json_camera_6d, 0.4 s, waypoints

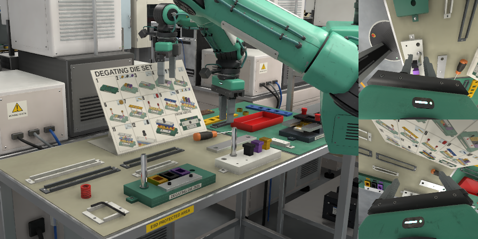R -41 -143 1554, 0 96 26, 28 -25 93, 110. L 143 -7 1388, -1 97 26, -46 -24 86, 30. Base. Camera 522, 1 -96 -27
{"right": {"position": [-0.041, -0.143, 1.554], "rotation": [-0.960, -0.076, 0.268, 0.279, -0.251, 0.927], "gripper": 0.110}, "left": {"position": [0.143, -0.007, 1.388], "rotation": [-0.889, 0.107, -0.444, -0.457, -0.237, 0.857], "gripper": 0.030}, "base": [0.000, 0.000, 0.000]}

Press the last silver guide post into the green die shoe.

{"right": {"position": [-0.042, -0.143, 1.554], "rotation": [-0.960, -0.076, 0.268, 0.279, -0.252, 0.927], "gripper": 0.110}, "left": {"position": [0.173, 0.003, 1.420], "rotation": [-0.878, 0.120, -0.463, -0.478, -0.241, 0.845], "gripper": 0.030}, "base": [0.000, 0.000, 0.000]}
